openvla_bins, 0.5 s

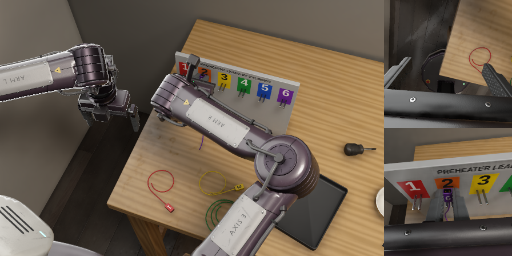R 25 -130 1134, 30 -36 88, 94 28 -21, 13. L -201 -12 1091, 4 52 85, 99 12 -11, 110. Camera 1116, -4 -52 -85

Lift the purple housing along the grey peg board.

122 136 107 128 128 128 0 128 128 128 128 128 128 255
